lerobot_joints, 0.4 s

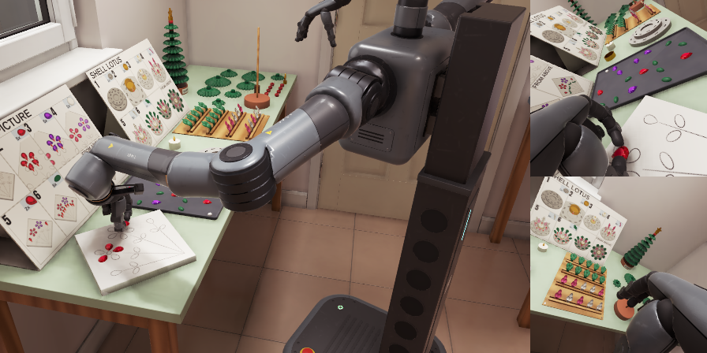R joints 69 131 -55 130 -71 56 -156, 419 -299 1096, 0 1 -100, 100 0 0, 96, tips 17 -13 122, 29 106 123, 6 107 125, -18 107 121. L joints 7 79 -17 90 111 -57 -53, 504 451 795, -5 -5 -100, -67 74 -1, 5, tips 17 -30 108, 25 -58 109, 6 -45 65, -13 -42 58. Torso joints 601. Camera -252 1021 1455, 46 -73 -50, -83 -55 3
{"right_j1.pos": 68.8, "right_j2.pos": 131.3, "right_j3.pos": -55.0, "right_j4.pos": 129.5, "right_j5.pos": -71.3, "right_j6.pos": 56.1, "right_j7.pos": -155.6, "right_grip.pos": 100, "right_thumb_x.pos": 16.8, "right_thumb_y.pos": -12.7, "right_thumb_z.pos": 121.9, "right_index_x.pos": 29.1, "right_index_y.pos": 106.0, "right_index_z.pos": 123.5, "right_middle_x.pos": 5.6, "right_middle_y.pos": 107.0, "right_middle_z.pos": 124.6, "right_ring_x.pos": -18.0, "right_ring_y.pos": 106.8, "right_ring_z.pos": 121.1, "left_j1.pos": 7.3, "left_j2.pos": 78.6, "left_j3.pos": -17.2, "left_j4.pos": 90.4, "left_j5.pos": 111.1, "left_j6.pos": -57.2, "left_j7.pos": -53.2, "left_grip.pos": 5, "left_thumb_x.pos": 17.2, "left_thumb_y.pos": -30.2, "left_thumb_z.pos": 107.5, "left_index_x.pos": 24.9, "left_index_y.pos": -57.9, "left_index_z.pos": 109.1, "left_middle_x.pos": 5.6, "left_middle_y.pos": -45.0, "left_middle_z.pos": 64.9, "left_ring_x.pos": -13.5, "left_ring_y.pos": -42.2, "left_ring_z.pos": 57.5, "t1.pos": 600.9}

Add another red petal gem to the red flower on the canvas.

{"right_j1.pos": 68.8, "right_j2.pos": 131.3, "right_j3.pos": -55.0, "right_j4.pos": 129.6, "right_j5.pos": -71.3, "right_j6.pos": 56.2, "right_j7.pos": -155.5, "right_grip.pos": 100, "right_thumb_x.pos": 16.8, "right_thumb_y.pos": -12.7, "right_thumb_z.pos": 121.9, "right_index_x.pos": 29.1, "right_index_y.pos": 105.9, "right_index_z.pos": 123.5, "right_middle_x.pos": 5.6, "right_middle_y.pos": 107.0, "right_middle_z.pos": 124.6, "right_ring_x.pos": -18.0, "right_ring_y.pos": 106.8, "right_ring_z.pos": 121.1, "left_j1.pos": 11.2, "left_j2.pos": 75.8, "left_j3.pos": -15.7, "left_j4.pos": 78.0, "left_j5.pos": 115.1, "left_j6.pos": -75.7, "left_j7.pos": -76.4, "left_grip.pos": 1, "left_thumb_x.pos": 17.8, "left_thumb_y.pos": -34.1, "left_thumb_z.pos": 106.2, "left_index_x.pos": 25.0, "left_index_y.pos": -53.4, "left_index_z.pos": 106.9, "left_middle_x.pos": 5.6, "left_middle_y.pos": -45.0, "left_middle_z.pos": 64.8, "left_ring_x.pos": -13.3, "left_ring_y.pos": -42.2, "left_ring_z.pos": 57.4, "t1.pos": 600.9}
